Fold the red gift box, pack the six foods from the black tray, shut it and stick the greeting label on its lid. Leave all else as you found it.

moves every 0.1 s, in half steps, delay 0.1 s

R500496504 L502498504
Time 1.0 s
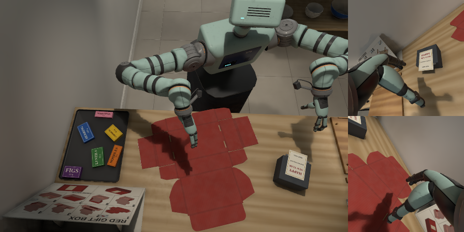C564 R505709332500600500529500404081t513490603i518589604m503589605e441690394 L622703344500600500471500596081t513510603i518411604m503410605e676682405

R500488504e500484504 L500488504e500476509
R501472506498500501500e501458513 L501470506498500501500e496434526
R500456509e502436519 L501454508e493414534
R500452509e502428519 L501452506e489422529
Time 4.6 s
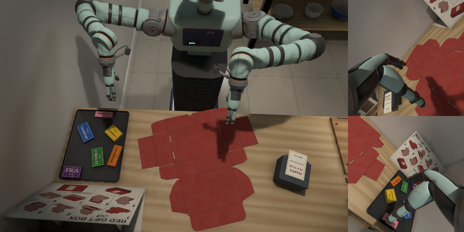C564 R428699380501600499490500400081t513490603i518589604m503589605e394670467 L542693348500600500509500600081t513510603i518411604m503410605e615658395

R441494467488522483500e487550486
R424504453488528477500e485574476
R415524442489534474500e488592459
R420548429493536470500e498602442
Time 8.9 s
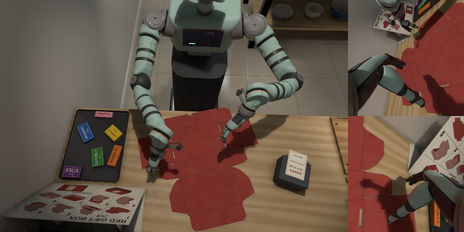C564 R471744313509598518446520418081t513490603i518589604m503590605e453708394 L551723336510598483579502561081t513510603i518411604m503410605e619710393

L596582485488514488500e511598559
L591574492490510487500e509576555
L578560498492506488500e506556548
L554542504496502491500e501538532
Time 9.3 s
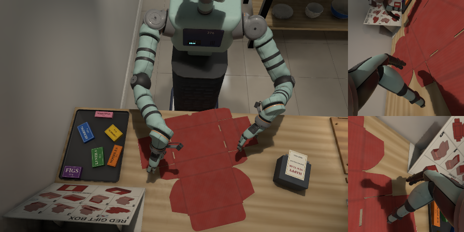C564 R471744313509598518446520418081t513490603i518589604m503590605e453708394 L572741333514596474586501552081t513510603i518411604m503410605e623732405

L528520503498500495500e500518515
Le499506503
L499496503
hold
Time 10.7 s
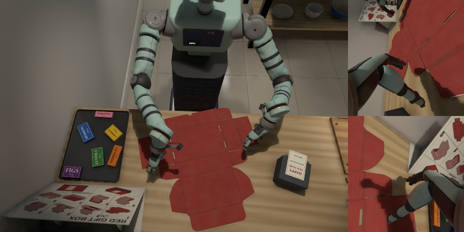C564 R471744313509598518446520418081t513490603i518589604m503590605e453708394 L578745333517595473586499551081t513510603i518411604m503410605e624737410

R501520506499500503500t500511501i500489501m500488500 L498520505t500489501i500511501m500512500
R500520504t500512500i500488500m500488500 L500522504499500498500t500488500i500512500m500512500
R498522505t500512500i500489500m500488500 L500522504t500488500i500511500m500512500
R498522505t500511500i500490500m500489500 L500522504t500488500i500511500m500512500
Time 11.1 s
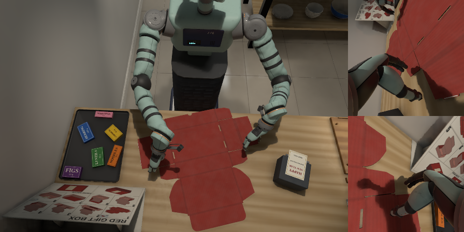C564 R471750314508598518445519418062t513502604i518576605m503577605e453711395 L578751334518595473586499551062t513498604i518424605m504423605e623739413

R500522504t500511500m500496500 L499522503t500486500i500512500m500512500
R500520504t500502500i500499500m500499500 L498520501t500496500i500504500m500505500
R499514503t500505500i500497500m500498500 L499514503t500489499i500505499m500503499
R499510503t501515498i500489499m500493499 L499510503t499500500i500503500m500502500e490510502
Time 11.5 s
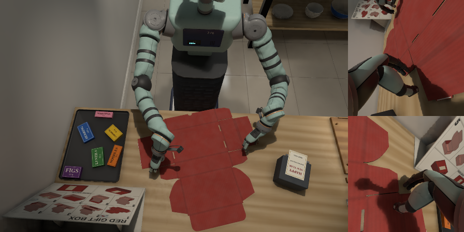C564 R471755314508598518445519418046t513511605i518569606m504570605e453713396 L578756334518594473586499551039t513487605i518435605m504435605e623742415

R500506504t500502500i500498500m500499500 L499506503t500497500i500504500m500505500e490510502
R498504505t500496500i500502500m500501500 L499502503t501491498i500507499
R498502505m500502500 L499502503t502476493i500515496m500508498
R499502503 L499502503t500498500i500502500m500501500
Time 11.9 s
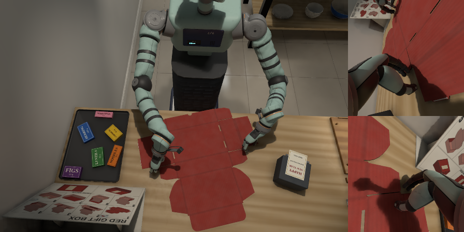C564 R471757314508598518445519418040t513515604i518566605m504568605e453714396 L578758334518594473586499551026t513479604i518441605m504439605e622744416

R499502503i500501500 L499502503t499508502i500495502
R500502504t500499500 L498502501i500492502m500497501
R500502504 L498502501
R499502503 L499502503
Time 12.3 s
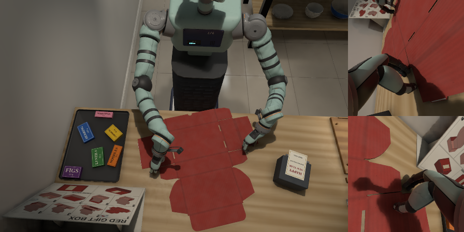C564 R471758314508598518445519418043t513512604i518567605m504568605e453715396 L578759334518594472586499551028t512481604i518441605m504440605e621744416

hold
Ri500501500
Li501498500
hold
R500500509 L499500503i501498501
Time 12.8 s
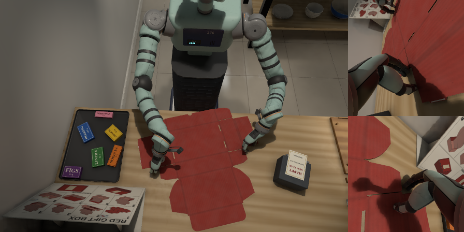C564 R471759314508598517445519418043t513511604i517567605m504568605e453715396 L578760334518594472586499551030t512482605i517440605m504439605e621744416

R498500534502504499500i501502500 L497500512500506500500
R495500562502510499500 L495500524500510500500
R490500586502514499500 L495500533502514499500
R488500600502516499500e443550543 L495500537502516499500
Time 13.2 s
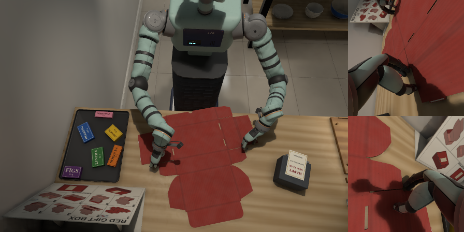C564 R471758323509598516442519421045t513511604i518569605m504568605e447720399 L577760337516594471588500547031t512482605i517439606m504439605e622745418

R489500602502518499500i499499500e448542545 L495500537499518498500
R491500598504518500500 L497500537499518498500i501500500
R493500587504514500500 L497502532502516499500
R495500568504512500500e467506524 L495502524502512499500
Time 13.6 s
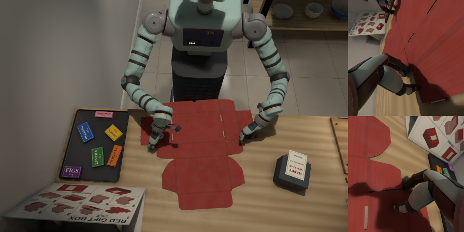C564 R469759344511598514432518429044t513511604i518568605m504568605e435731410 L576759344512594469594500535031t512482604i518438606m504439605e626745422

R496500539i500499501e477492508 L498500514i501500500
L499500507502502499500i501500500
R500500504
Li500501500
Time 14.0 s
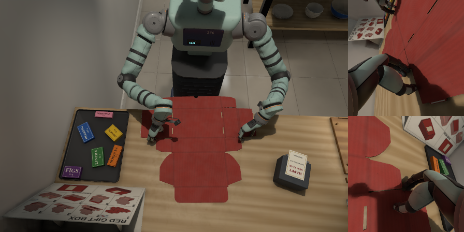C564 R468758351512598515429519432044t513511604i518568606m504568605e430731413 L576759347511594469595499532031t512482605i518439605m504439605e627745423

B499500500
B492500500
B483500500
Lt501500500 B481499500
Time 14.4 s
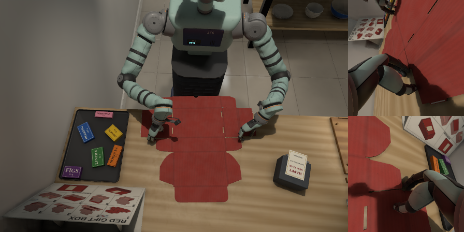C564 R468758352511598515429519432045t513511604i519569606m504568605e430731414 L576760348511595469595499532030t512482604i517439605m504439605e627745424

Ri498497499 B488499500
hold
R498504490i500500499
Ri501501500 L500504491
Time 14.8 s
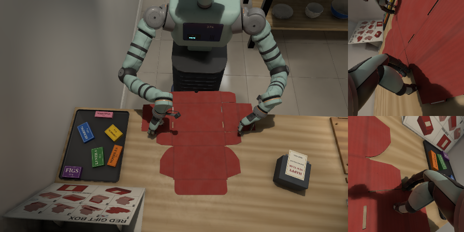C564 R468759358512598516429519432042t513511604i517565605m504568605e431731420 L576759354511594469595499531030t513482604i518441605m504439605e627745430

Ri501503501 Li500499500
Ri501504501m500501501 Li500498500
Ri501504501 Li500498500
Ri501504500
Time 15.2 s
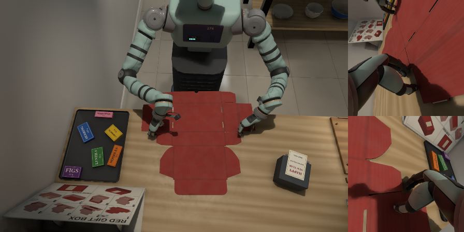C564 R469758357512598515429519432043t513511604i518566605m503568605e431731419 L576760353511594469595499531030t513482604i518440605m504439605e627745430

hold
Li500499501
R498496501i500504501 L499496503
R489488494503506483500 L483474516509502500500
R474480485510514465500 L465446535522504499500
R467474480513518455500i500499500 L444452560526504499500
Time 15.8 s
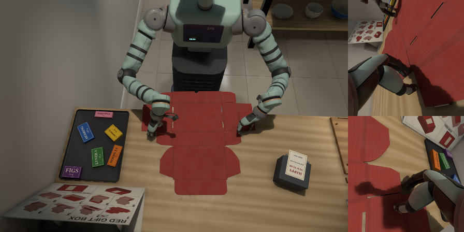C564 R467757356521596517429527435045t513511604i518570606m504568606e430731420 L574756356511596474595498530031t513482604i518439606m504439605e628744428

R467472480512520453500i500498499 L428476583526504499500i500501499
R472476477512520453500i500498499 L424490594526506499500e489488476
R479480472513520455500 L424494594526506499500e481492473
R486484469513520455500i500499500 L422496594527506501500e475492469
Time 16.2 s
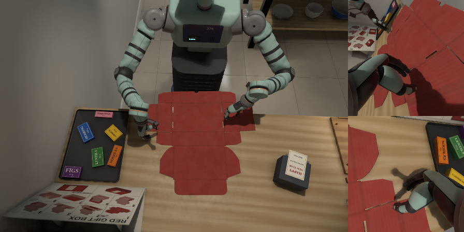C564 R462752351556580521436558450044t513511604i518568605m504568606e427728420 L558752374511599492596491526030t513482604i518440605m504439605e629737422

R489488466511520456500 L421496593527504501500e468494468
R494490463511520456500 L421494593527504501500e460496465
R497492464510520454500 L422494594527506501500e452500467
R499492463510520454500 L431504586524506500500e451510474
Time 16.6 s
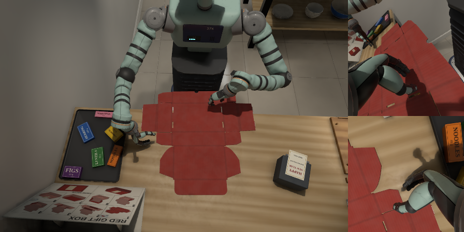C564 R461749342583553517455582466044t513511604i518567605m504568606e430725416 L541751394512599510597486521030t513482604i518440605m504439605e623735414

R499492463512518458500 L443514574520504500500e455518487
R501496478507512473500 L467526548513502501500e470528507
R502496495502506490500 L487534521
L499536507
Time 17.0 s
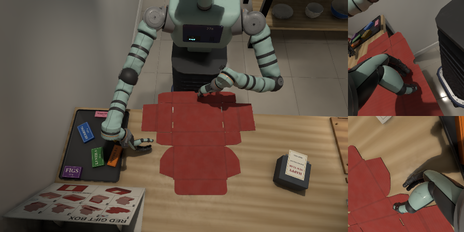C564 R461748335595528511475594476044t513511604i518567605m503568606e435720411 L531756407513597522597483517030t513482604i518440605m504439605e614739412

L501530502
L502518499
hold
hold
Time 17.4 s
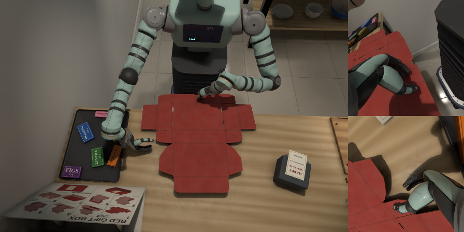C564 R461747335595528510475594476044t513511604i518567605m504568606e435720411 L530762407512597522597484517030t513482604i518440605m504440605e613743416

L501498502
hold
R503496503
R505496502
Lm499499501
hold
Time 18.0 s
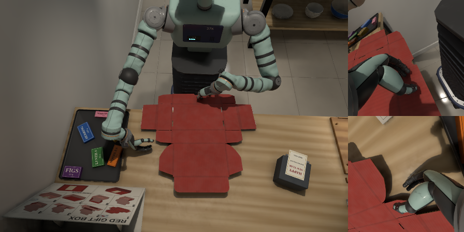C564 R461747335595528510475594476044t513511604i518567605m503568606e435720411 L530762407512597522597484517030t513482604i518440605m504440605e613743416

hold
R543510507506500499500t500504500i500496500m500495500 L501500502
R584524511513500499500t500505500i500495500 L501504502
R594524510511500500500i500495500m500495500
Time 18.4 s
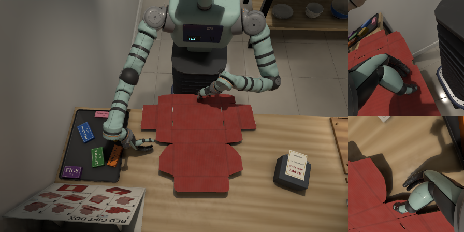C564 R465749335595528511475594478042t513512604i518567605m504567606e437722411 L530762407512597522597484517030t513482604i518440605m503440605e613743416

R588518511508500499500t500504500i500495500m500495500
R576510512t500504500i500495500m500495500 Lm501499500
R562504512t500504500i500495500m500495500
R538502507t500504500i500495500m500495500
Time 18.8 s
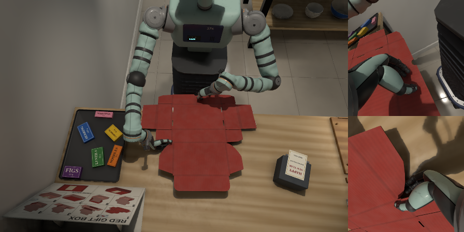C564 R484753337595527512475595484029t513517604i518560605m504558605e444727411 L531762407512597522597484517030t513482604i518440605m503439605e613744416

Rt500504500i500495500m500495500
Rt500504500i500495500m500495500
Rt500504500i500495500m500495500 Lm500498501
R500496504t500505500i500495500m500495500
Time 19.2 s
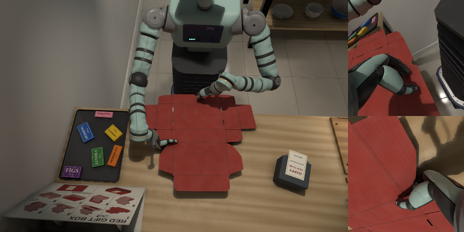C564 R489754338596527513476596484019t513522605i518554605m504552605e445728411 L531762407512597522597484517030t513482604i518440605m504440605e613744416

Rt500505500i500495500m500495500 Lm499498501
Rt499505500i500495500m500495500
Rt499505500i500495500m500495500 L499492498
Rt500505500i500494500m500496500 L488456483494500501500
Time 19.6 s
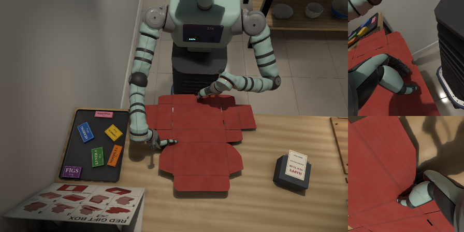C564 R489754338596526513476596484007t513527605i518548606m504546605e445729411 L531762407512597522597484517030t513482604i518440605m503439606e613744416

Rt500505500i500495500m500499500 L474426466484500498500m500499500e469454441
Rt500505500m500500499 L456440445468502497500m500501499e448464447
Rt500505498i499496498m500496498 L444468429453502497500e436486465
Rt501509496i499493497m500494497 L439482422445502499500
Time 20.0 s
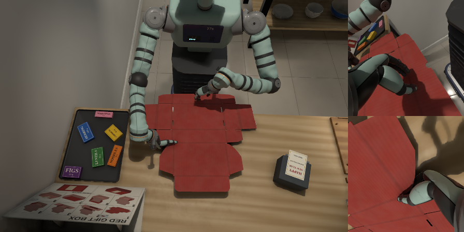C564 R489754338596526513476596484001t513531605i518544606m504544606e445729411 L523751396514599505597485518031t513482604i518440605m503439605e603736405

Rt502513495i499490496m500493497 L438488420442502498500
R501500502503500501500t502513495i499491496 L441494423444502497500
R500506500506500499500 L448502429448502497500
R500508500506500499500t501513495 L467526456467502500500
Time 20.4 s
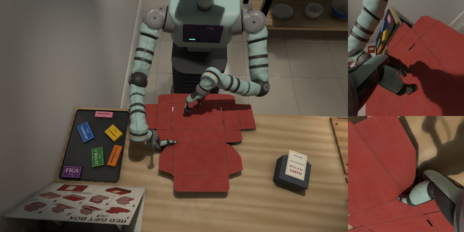C564 R489754338596526513476596486000t513532604i518542605m503543605e446728410 L510749377517592465597491522030t513482605i518440605m503439605e590737403

R503504503500500500500 L488546483
R505486511472494497500e493534523 L499536498
R502472519446488491500e482564548 L501520502
R500474524440488489500e484564553 L501514502i500499501
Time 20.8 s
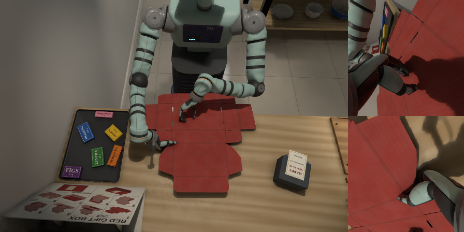C564 R489755338596526513477595479000t513532604i518543605m503543606e445731412 L507756373516588456597493522030t513482605i517440605m503439605e590740405

R501484526446488491500e494556549 L503516501497500499500
R502484523449488494500e500548544 L505514498i501493502
R504482524452488495500e504546542 Li501490503
R503480527450488496500t499510496i499488495m501494497e508544542 Li501488503
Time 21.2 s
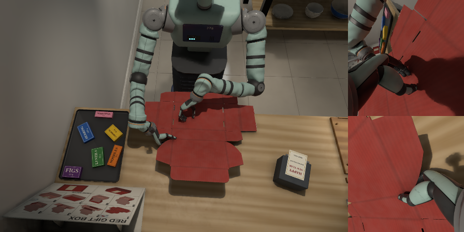C564 R488750343596526511487575436000t514534604i518545606m503543606e443746426 L506758373515588455597494522027t513482605i517447603m503439605e591741406

R505482531449488499500e512542545 Li501487503
R504484533450488501500e515538544 Li501486503
R505484535450488501500e520536544 Li501486502
R505488535450488501500e523534542 Li501487502
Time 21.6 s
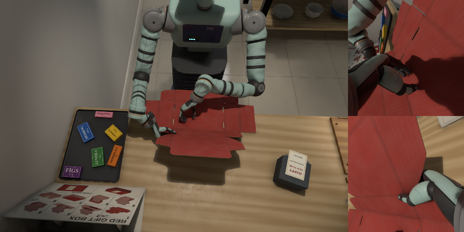C564 R488748348595529508492550414000t514533604i518545606m504543606e445753434 L507758373516588455597494522029t513482605i518443605m503439605e591741406

R505490535451488502500e523530542 Li501489501
R505494535451488502500e516526541
R503502536451486502500e502522543
R503508536451486504500e505522541 L500506500
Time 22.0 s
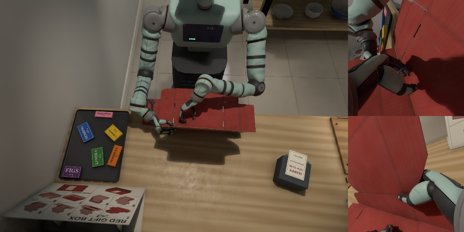C564 R489745356594533504501509400000t515533604i518545606m504542605e449761446 L507758373516588455597494522031t513482604i518438606m503439605e591741406

R502510534456488504500t495509496e506518539
R502508523472492502500e500510524 Li501493500
Re500504509
Rt493509497i498487495 Li501494500
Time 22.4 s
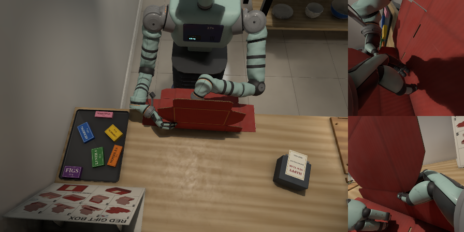C564 R489745361593536500507483402000t517534603i518545606m504542605e449763451 L507758373516588455597494522031t513482604i517437606m503439605e591741406

R498508501501498502500
R499508503 Li501495501
Rt492509496
L500506500
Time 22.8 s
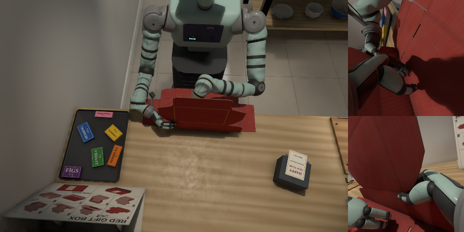C564 R489746361593536501508482402000t516534604i517545606m504543605e449763451 L507758373516588455597494522031t513482604i517438605m503439605e591741406

L500510500i502495501
L499512498i502496501
R501508506501502502500 L499512494
R500508509500506500500 L500512491
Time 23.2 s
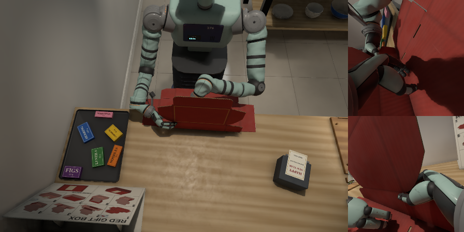C564 R489746361593536500507482402000t515534604i517545606m504543605e449763451 L507758373515588455597495522031t513482604i517439605m503439605e591741406

R500512511500506500500e503508521 L501512488
R500512509501506502500e495506522 L502512486
R501514506501506502500e492504521 L503512483
R500514504e492504517 L502512486
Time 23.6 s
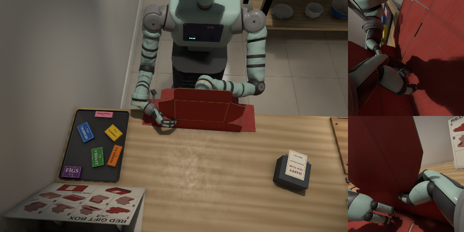C564 R489746364593536494502480402000t514533604i517544606m504543606e449765456 L506758371515588455598495521030t513482604i519441605m503439605e591740406

Re496502511 Li500493501
R500512500503500501500 Li500492501
hold
hold
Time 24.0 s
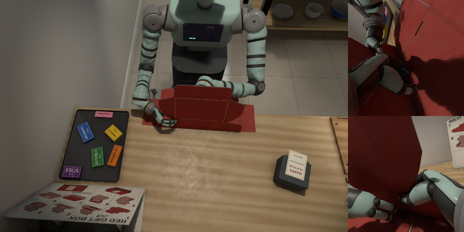C564 R489746364593536494501480402000t513532604i517543606m504543606e448765457 L506758371515588455598494521030t513482604i518441605m503439605e591740406

R501514513495498502500 L530494533
R502516523488496503500 L560476570502498499500i500491501
R505510520493496503500t502513496i500491496 L586470569509504509500i500498500
R503506512 L607474553517508519500i500504499e621508551
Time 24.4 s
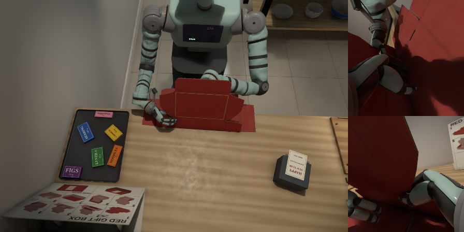C564 R489748367593536493503475403000t512532604i517542605m504544606e449766459 L515755380513589456598496521034t513482604i518433606m503439605e596742408

R501506508495496502500 L619484536520510526500i500506499e640500573
R502508510488494503500 L623490524522510530500i500506499e646486590
R502508510486494502500 L625494520524510529500e639472604
R503510512482492504500e493500508 L624494521524510529500e622460614
